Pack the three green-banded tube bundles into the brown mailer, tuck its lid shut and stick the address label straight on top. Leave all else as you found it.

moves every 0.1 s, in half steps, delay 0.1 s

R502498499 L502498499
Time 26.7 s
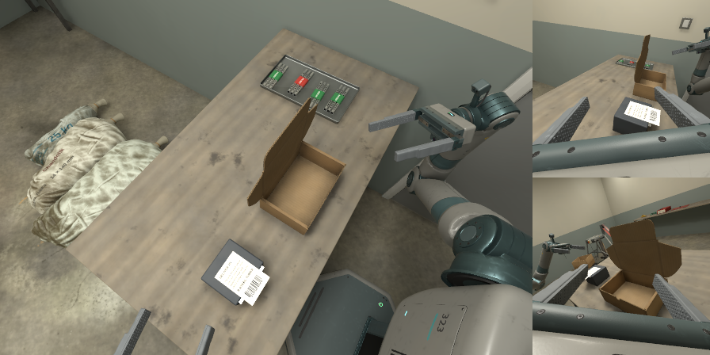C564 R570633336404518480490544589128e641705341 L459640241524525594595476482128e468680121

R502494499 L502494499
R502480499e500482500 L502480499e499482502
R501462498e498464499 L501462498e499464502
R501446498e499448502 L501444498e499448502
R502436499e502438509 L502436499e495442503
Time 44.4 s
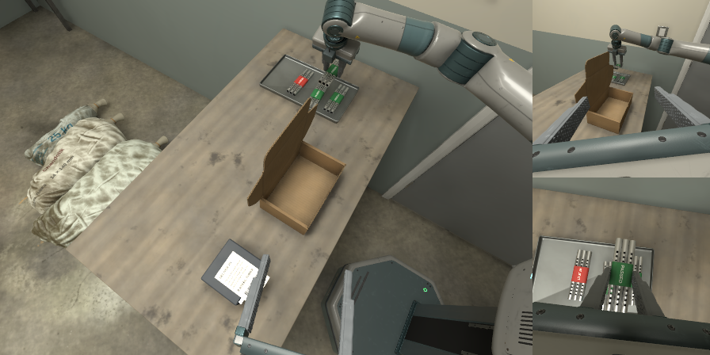C564 R561662427523591534583500444042e626613383 L519618262527525593595476479128e524659141

hold
hold
hold
hold
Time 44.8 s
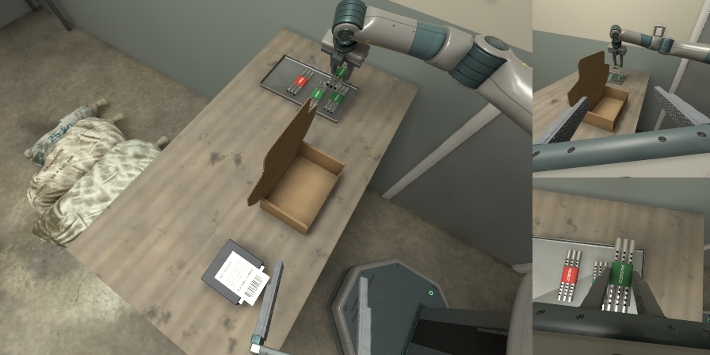C564 R564663425523591534582500443042e631613381 L522619260527525593595476479128e528659140

hold
hold
hold
hold
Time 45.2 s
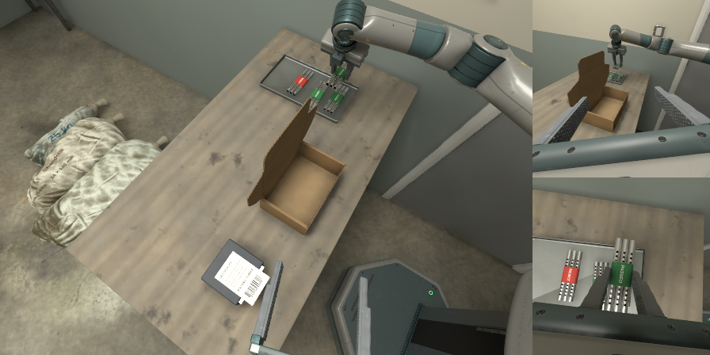C564 R565662425523591534582500443042e631612382 L523618260527525593595476479128e528659139

hold
hold
hold
R501496484500494500500e502494501
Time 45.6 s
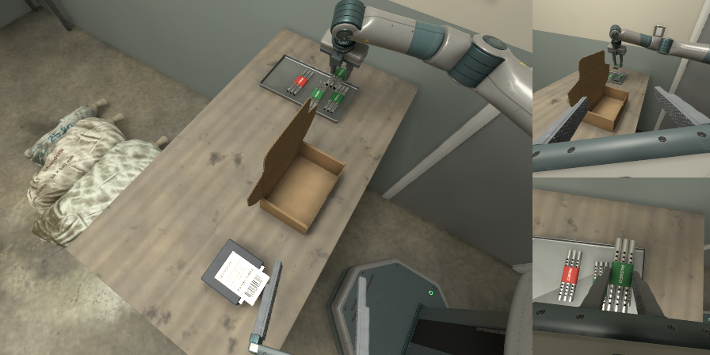C564 R564663425523591534582500443042e631612381 L522619260527525593595476479128e528659139

R496498465500488500500e507484504
R490498430500474500500e522472511
R486498400500464500500e526462512 Le499500504
R482498371500454500500e524462509 Le499504504
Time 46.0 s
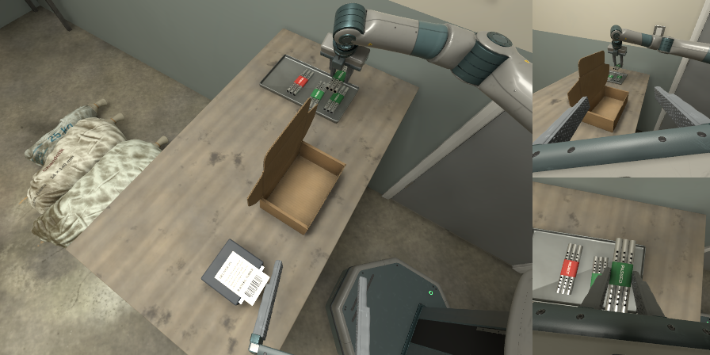C564 R563663420521591536586500449042e634610383 L522619260527525593595476479128e528659139

R481502356498448499500e513460504
R477502347496444499500
R478502345496444499500
R478500343498444499500
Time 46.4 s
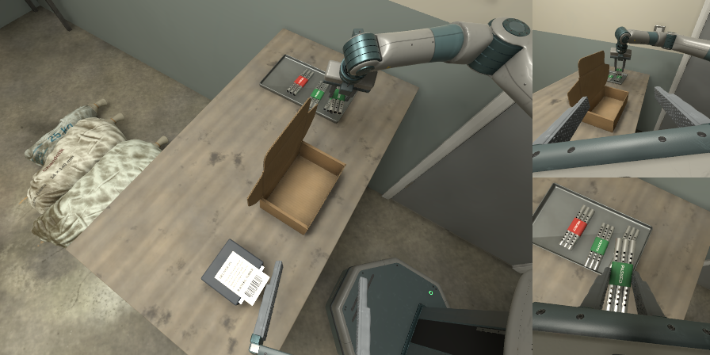C564 R560663397509591541597500477042e637604384 L523619260527525593595476479128e528659140

R476500344498444499500
R474500344498444499500
R469502345498442499500e449498476
R464502343498442499500e438494469
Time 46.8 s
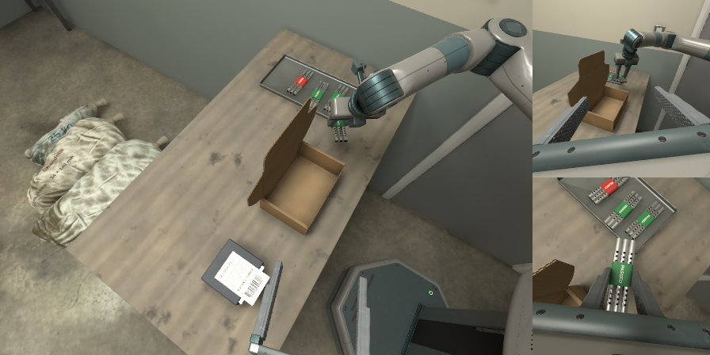C564 R555664370496591541599500510042e633604382 L522619260527525593595476479128e527659140

R459502344498440499500
R450502347498440499500
R442502353500440500500
R428504364500442500500
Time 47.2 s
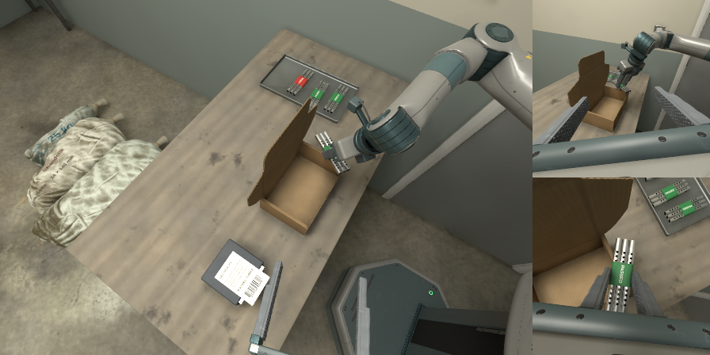C564 R548665344482591537590499544042e622603377 L522619260527525593595476479128e528659140

R417504379499444502500
R406504397498448501500e431504446
R403504414498452501500e437500446
R419502436499462502500e451504456
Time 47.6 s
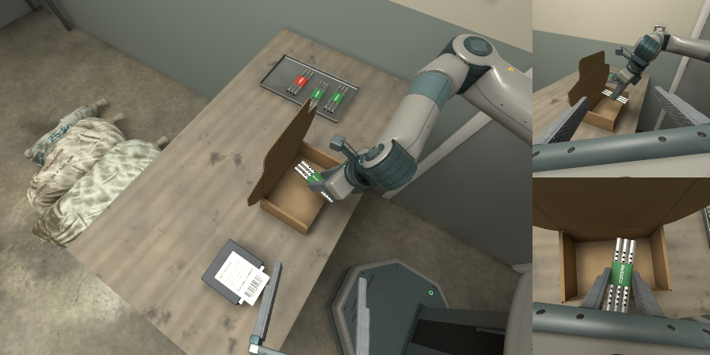C564 R534666322472591529570499571042e609604367 L522619260527525593595476479128e528659140

R444502456499474502500e467504469
R469496478499486502500e484504485
R490498493499494502500
hold
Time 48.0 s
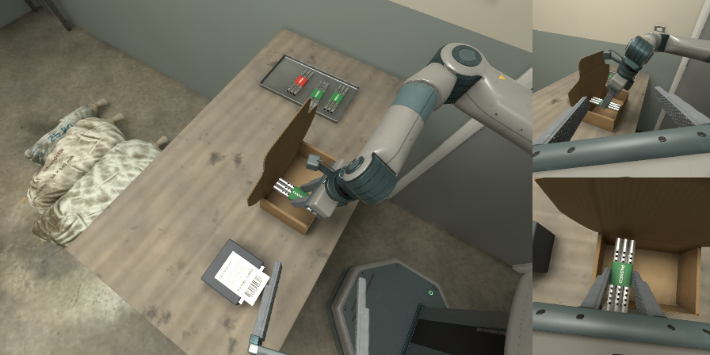C564 R522667313467592523556500583042e602604361 L522619260527525593595476479128e528659139

hold
hold
R499506504
R495520509
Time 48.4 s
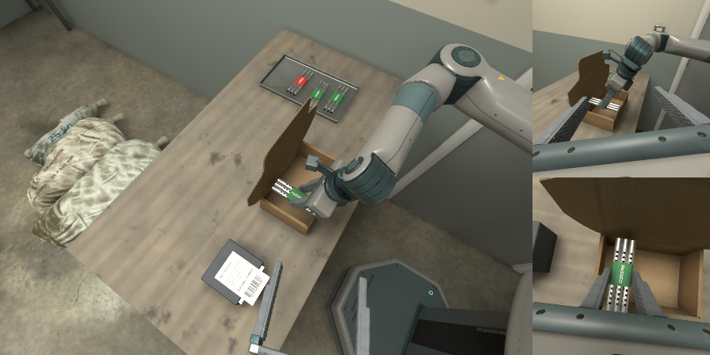C564 R522667312466591522555500584042e602604360 L522619260527525593595476479128e528659139

R495540509
R496556507
R499568504
R499570502
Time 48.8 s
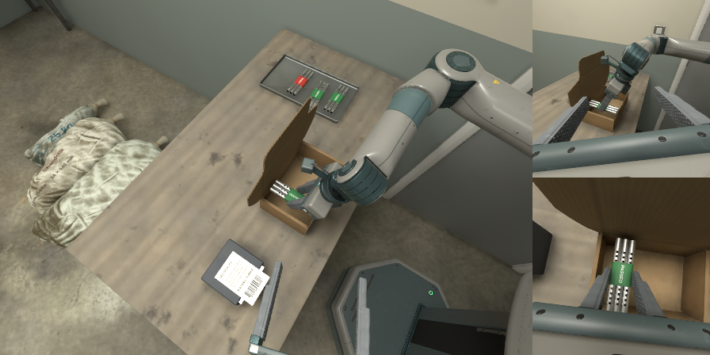C564 R520673314466591522555500583042e602608361 L522619260527525593595476479128e528659139

R499564502
R499550502
R499536502
R504526501
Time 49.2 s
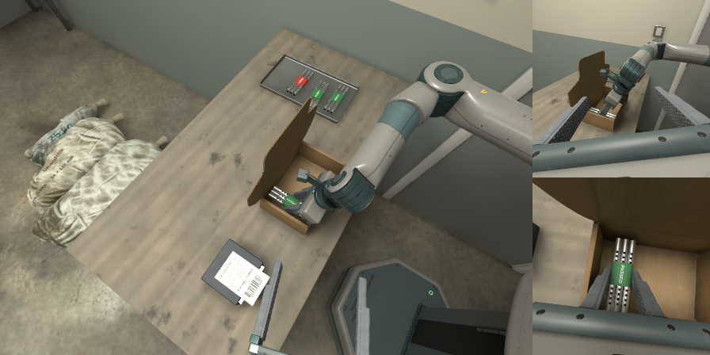C564 R520684314466591522555500583042e601615360 L522619260527525593595476479128e528659139

R504514501
hold
hold
R502500501500500500510
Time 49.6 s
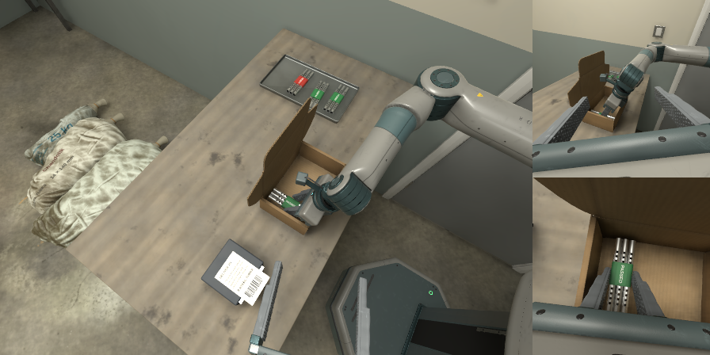C564 R520688314466591522555500583042e601618360 L522619260527525593595476479128e528659139

R502500501500500500508
hold
hold
R504494501
R504480499
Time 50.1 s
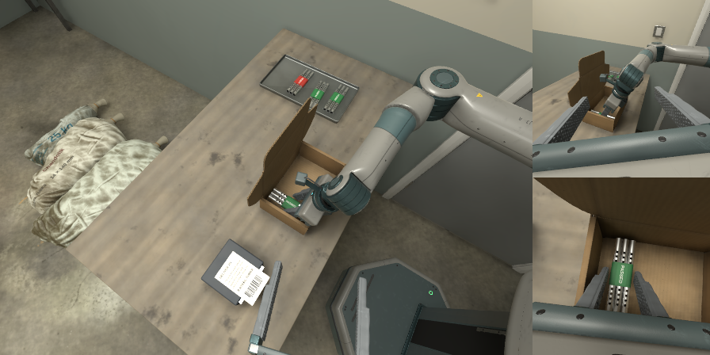C564 R520688314466591523555500583050e601618360 L522619260527525593595476479128e528659139

R507460498
R510426495e498452501
R517398493500500500504
R521388494500502500500
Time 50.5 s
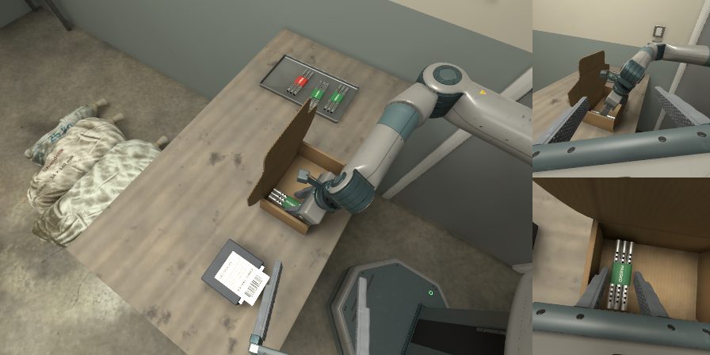C564 R520683314466591523555500583050e601614360 L522619260527525593595476479128e528659139

R527396502500504500500
R532426526500512500500
R540454556500520500500
R551484595500532500500
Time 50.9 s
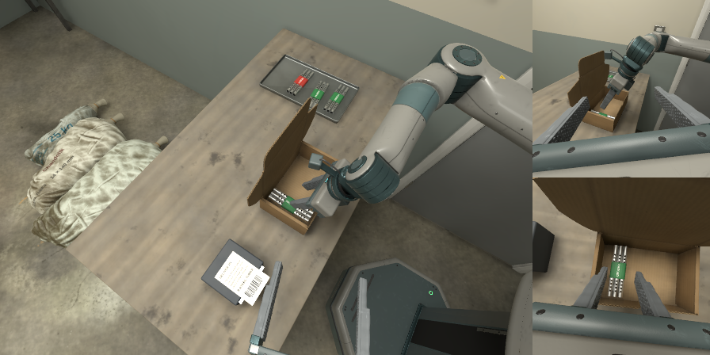C564 R524665314466591523557500582054e603603362 L522619260527525593595476479128e528659139

R561500623500542500500e564498553
R572510643500550500500e574506558
R575512648500552500500e581506558
R576512650500552500500e582512554
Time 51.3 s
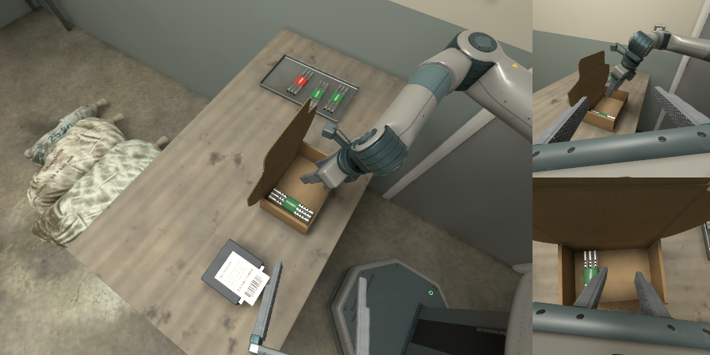C564 R533664333472591530574500567054e614603371 L522619260527525593595476479128e528659140

R576514650500552500500e580510547
R576512650501554498500
R573512652501554498500
R569510652500556500500
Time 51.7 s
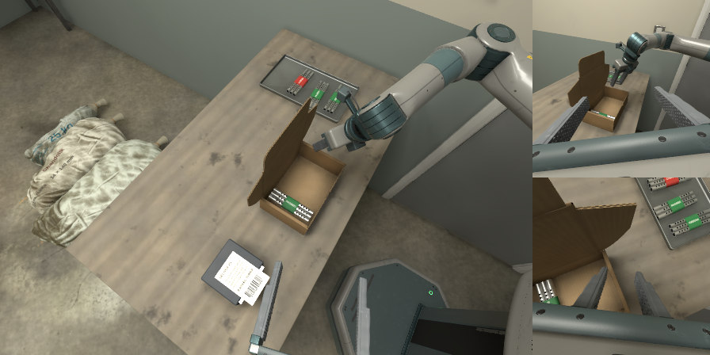C564 R546667359483591537591500541054e629604380 L522619260527525593595476479128e528659140

R562514654500556500500
R553514656502558501500e541506516
R541516656502558501500
R517514645502556501500
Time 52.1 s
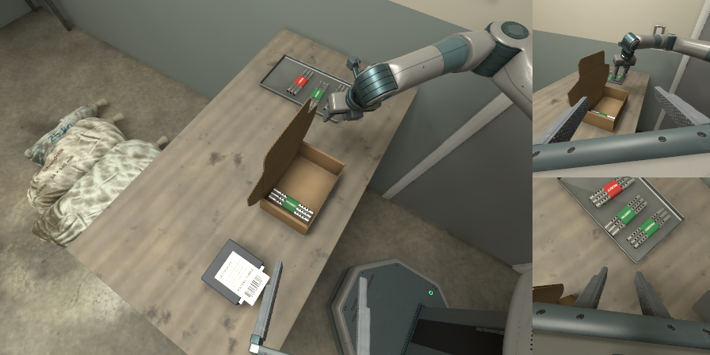C564 R557669386497592540600500508054e640606385 L522619260527525593595476479128e527659140

R492514629502552501500
R465512609502544499500
R445510592502540499500
R443506571502530501500
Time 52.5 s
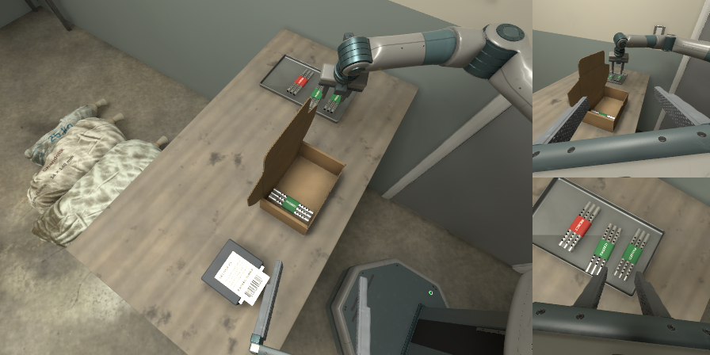C564 R557672409510592539597500476054e636608384 L523619260527525593595476479128e528659140

R454504549502522501500
R473500527504512501500
hold
R495498503
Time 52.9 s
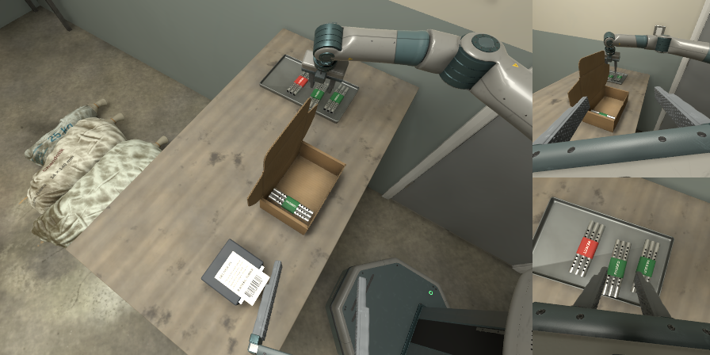C564 R549673420517592536592499461054e622609376 L522619260527525593595476479128e528659140

hold
hold
R503516505499506502503
R503534511499514502500
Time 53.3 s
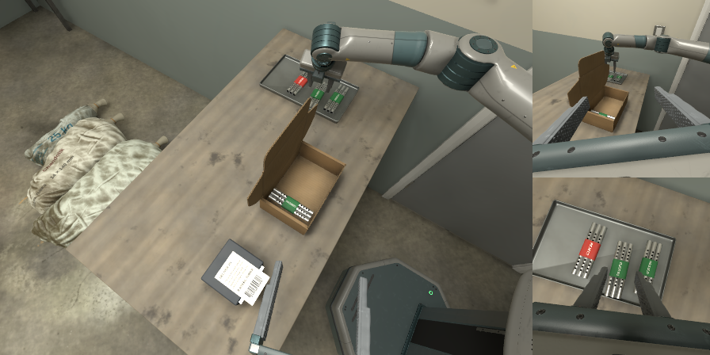C564 R548673420516591538592500460054e621609376 L522619260527525593595476479128e528659139

R506556516500518500500
R507568519500516500500
R507564517500510500500
R507548511
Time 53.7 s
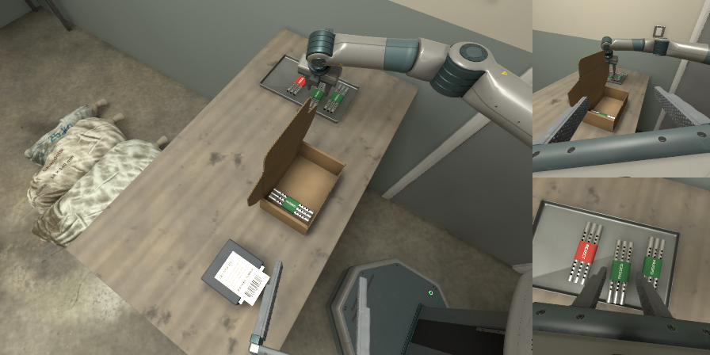C564 R548681423519591536588500453057e617613373 L522619260527525593595476479128e528659139

R507526506
R506510502502500501460
R504500501502500501460
R502498499500500500460
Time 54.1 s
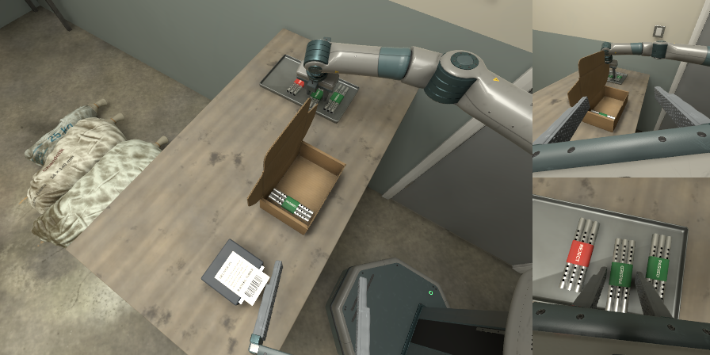C564 R549688424520591535587500451043e616617372 L522619260527525593595476479128e528659139

R502498499500500500490
R502496499500500500490
R502482499500500500490
R502462499
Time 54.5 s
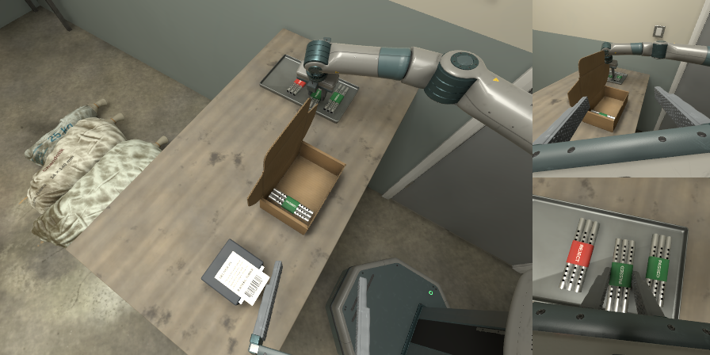C564 R549688424520591535587500451042e616617372 L522619260527525593595476479128e528659139

R504434493500498500500
R507414483500494500500
R512416460500482500500
R518426434500470500500
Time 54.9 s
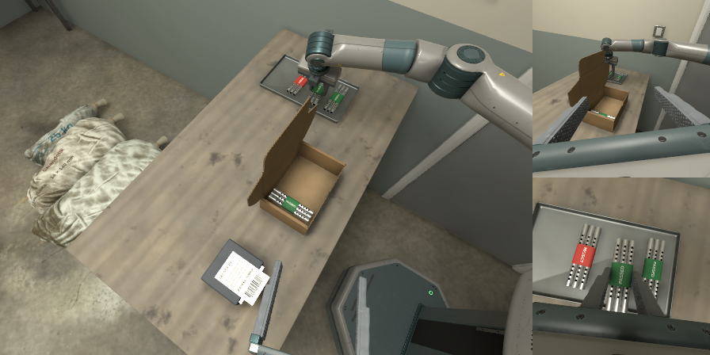C564 R549679423520591536588500452042e618612374 L522619260527525593595476479128e528659139

R523442409500458500500
R526452391498448499500
R529456375498442499500
R531454361498436499500
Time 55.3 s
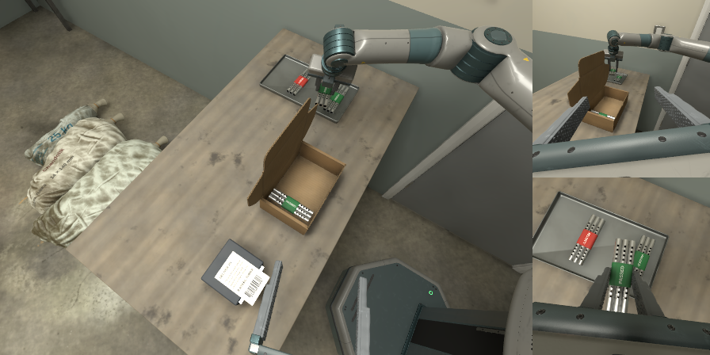C564 R552668410511591540596501473042e630606381 L522619260527525593595476479128e528659139

R528456350498432499500e551472519
R524458344499428498500
R512466341497424497500
R498478341497422497500
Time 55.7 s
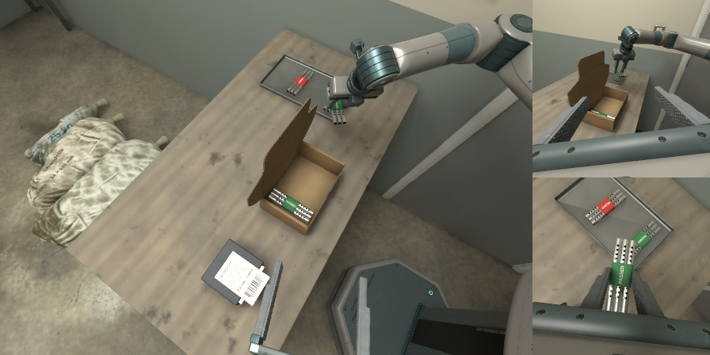C564 R557661386494591542599501512042e641602385 L523619260527525593595476479128e528659139

R476494344498422499500
R454512353498424499500
R435528363498428499500e437514475
R420540376498434499500
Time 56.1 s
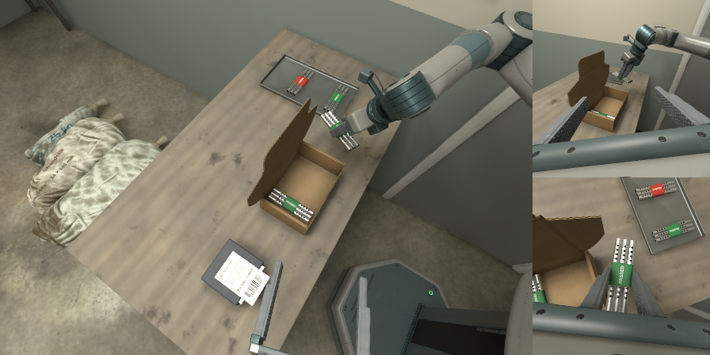C564 R554659359477591535584500555042e639601384 L522619260527525593595476479128e528659140

R426540398500444500500
R443532426499458502500
R466518454499474502500
R485508479
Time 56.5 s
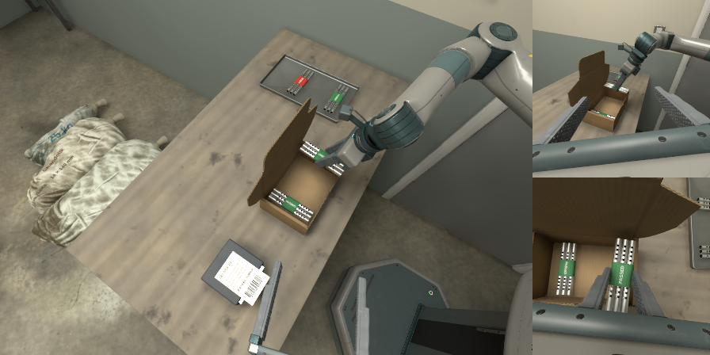C564 R541666341468591525560499580042e627604379 L522619260527525593595476479128e528659140

hold
hold
hold
R497508503
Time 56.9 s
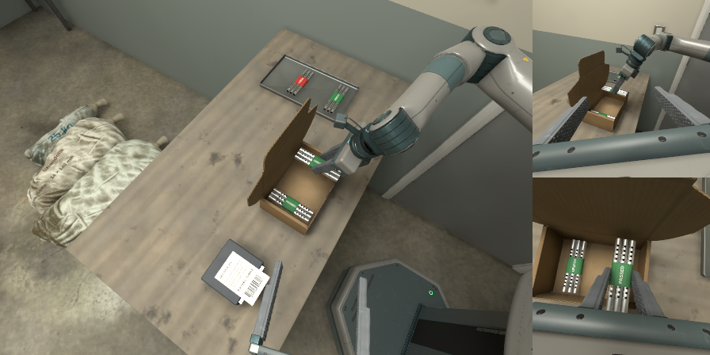C564 R539667338466591523555500583042e626605379 L522619260527525593595476479128e528659139

R494520505
R492540506500498500500
R494556505
R497568503e500538500
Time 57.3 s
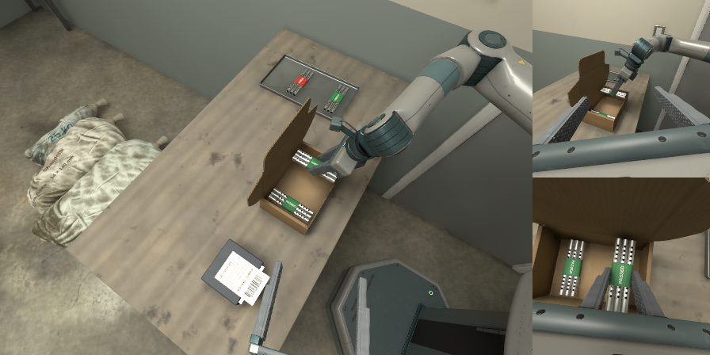C564 R537671339466591522555500584042e625608378 L522619260527525593595476479128e528659139

R499570502e497538497
R501562502
R501552502
R501536502
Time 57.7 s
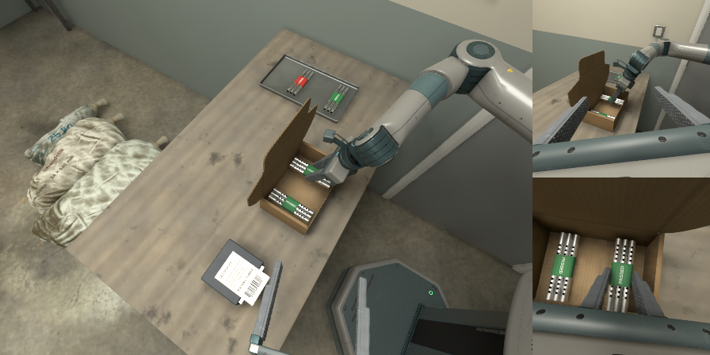C564 R537684339466591522555500584042e625614378 L522619260527525593595476479128e528659140

R502526501
hold
hold
hold
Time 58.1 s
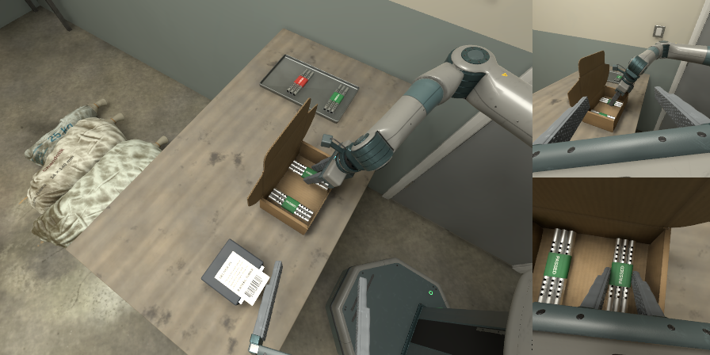C564 R536688340466591522555500584042e625618378 L522619260527525593595476479128e528659140

R502502501500500500510
R502502501500500500508
hold
hold
R504488499
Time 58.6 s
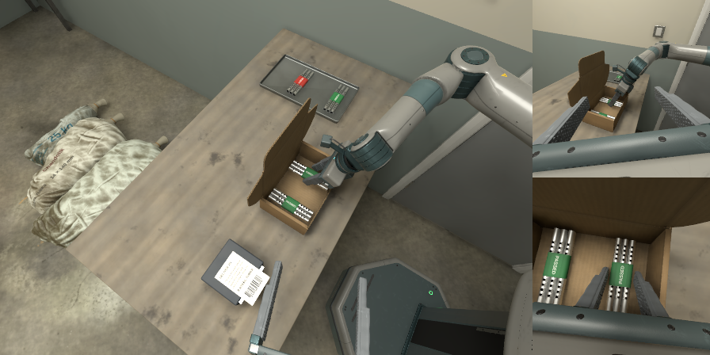C564 R536688340466591522555500584050e625618378 L522619260527525593595476479128e528659140

R505472497
R509444497
R512410493
R519390493500502500504e503436505
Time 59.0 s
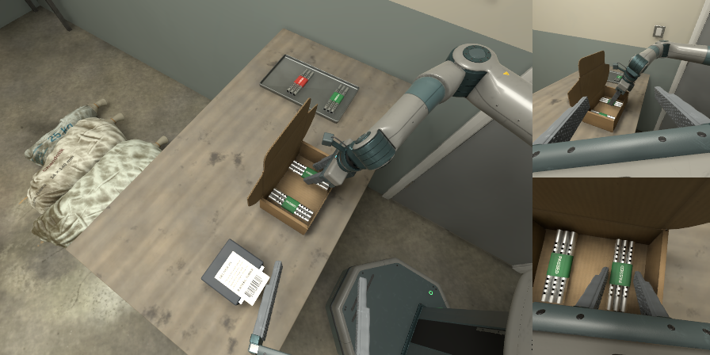C564 R537685339466591522555500584050e625616378 L522619260527525593595476479128e528659140

R522388496500506500500e505432504
R526410512500514500500
R526440537500524500500
R533472571500540500500
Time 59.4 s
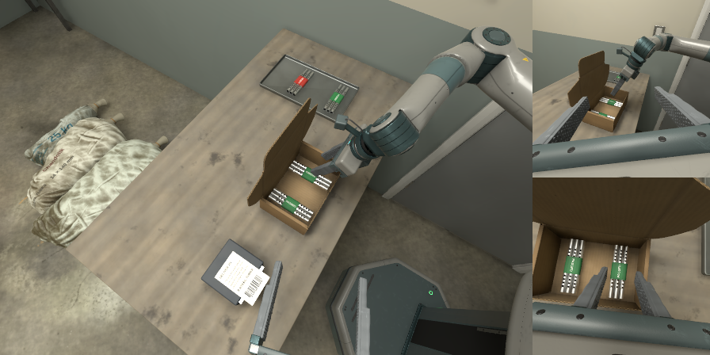C564 R540667339466591523557500582054e627605379 L522619260527525593595476479128e528659139

R540494602500556500500
R548508625500570500500
R551512635500576500500e538506518
R553516637500578500500e531504514
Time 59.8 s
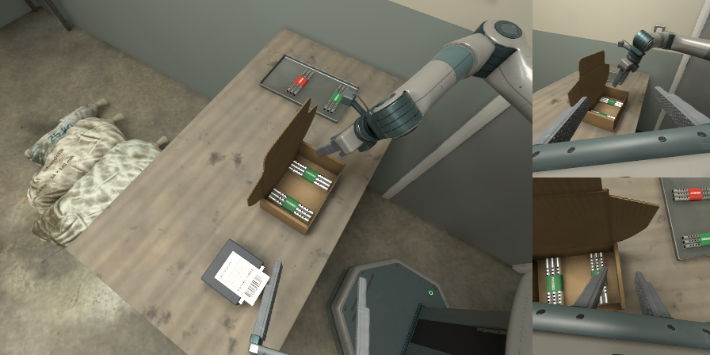C564 R546664354475591532579500562054e632604382 L522619260527525593595476479128e528659139

R553514637500578500500
R551516636500578500500
R549516636502578501500
R545518635502578499500
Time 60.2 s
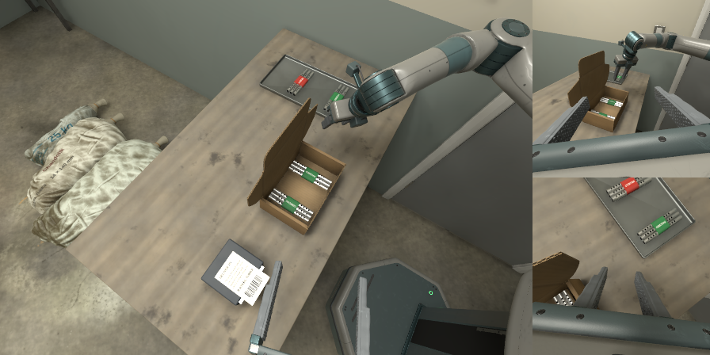C564 R554667378492592539598500519054e638605385 L522619260527525593595476479128e528659139

R543518634502578499500
R540518631502576501500
R536518624502574501500
R529516605502562501500
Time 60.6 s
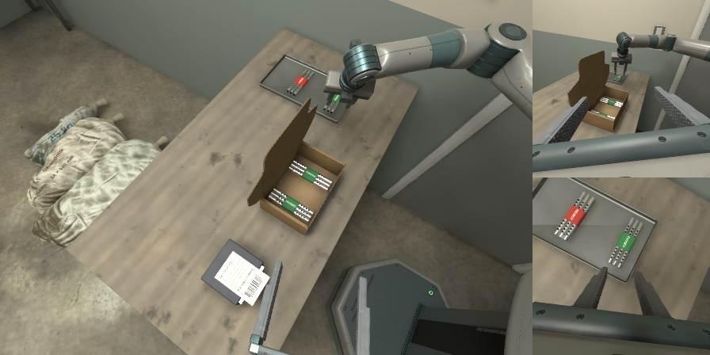C564 R562670401511592538596500472054e639608385 L522619260527525593595476479128e528659139

R521512577502546501500
R513506546502526501500
R506500521502512501500
hold
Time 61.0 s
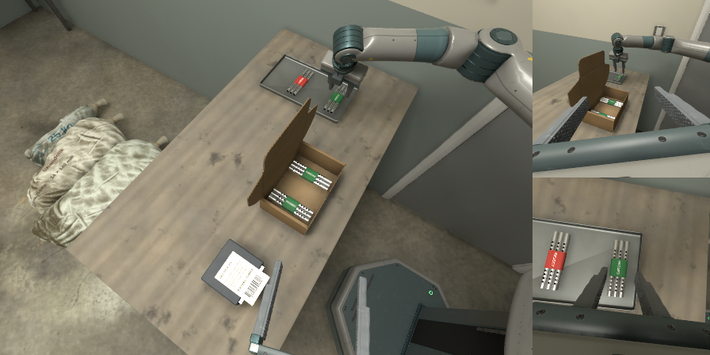C564 R566673417523592533583499444054e636610383 L522619260527525593595476479128e528659139

R502498501
hold
hold
R503516503502496501503
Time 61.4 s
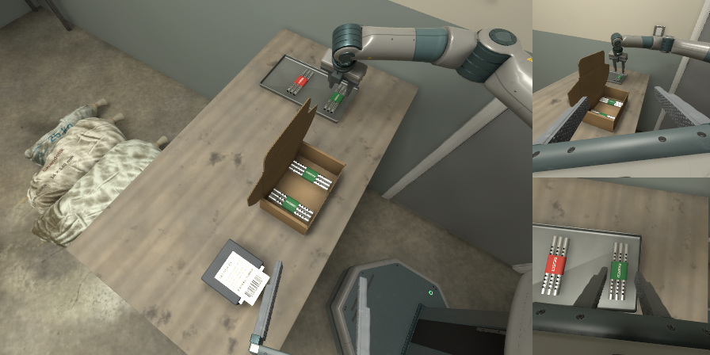C564 R566673417523592533582500443054e635610383 L522619260527525593595476479128e528659139

R505534506500494500500
R507556511500492500500
R507568512500492500500
R509564511
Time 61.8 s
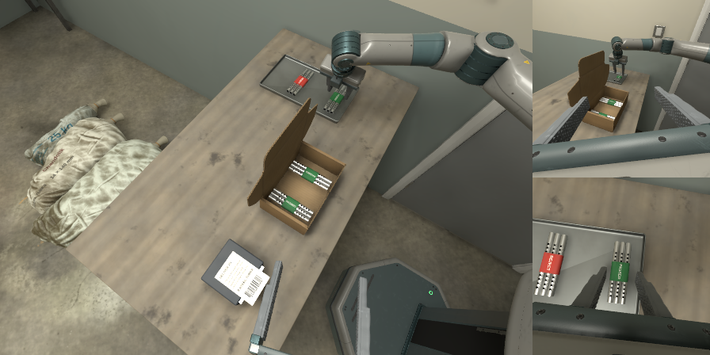C564 R567680419522591534584500445057e636612384 L522619260527525593595476479128e528659139

R508548509
R505526504
R504510501500500500460
R502502499500500500460
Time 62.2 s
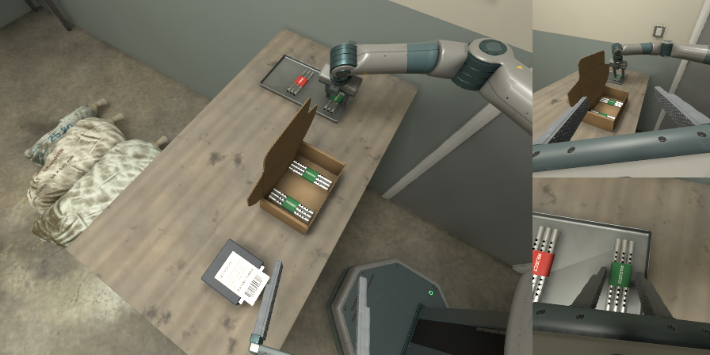C564 R567688420522591535585500447057e637617384 L522619260527525593595476479128e528659139

R502498499500500500460
R501498498500500500490
R501496498500500500490
R501482498500500500490
R502464499
R502436494499498502500e503464503
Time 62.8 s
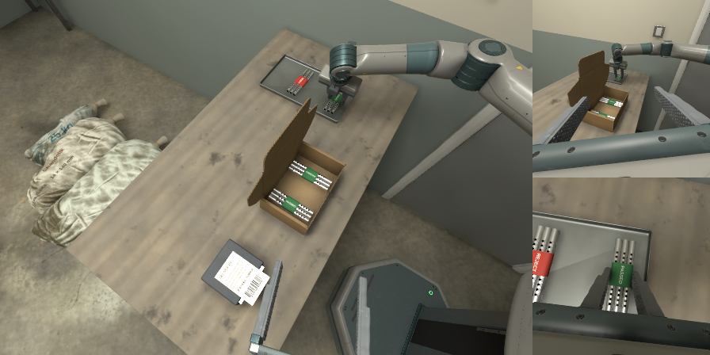C564 R567688420522591534585500447042e637617383 L522619260527525593595476479128e528659139

R502418486500494500500
R499414462500484500500
R495426434500472500500
R491440399500458500500
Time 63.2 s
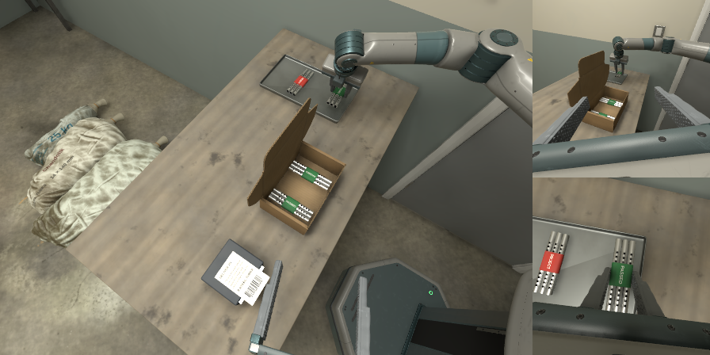C564 R567676418520591535587500450042e639610385 L523619260527525593595476479128e528659139

R487448375500448500500
R486454358498440499500
R485456349498438499500
R483458347499436498500e487474494
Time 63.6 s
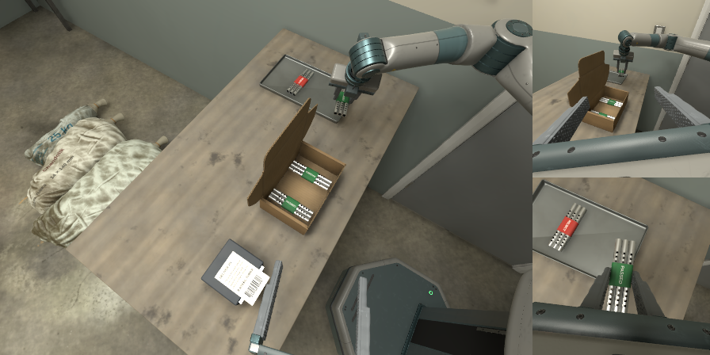C564 R565666399509591540597501477042e643606386 L522619260527525593595476479128e528659139

R480462346499436498500
R469466345498434499500
R461474344498432499500
R448484347498430499500
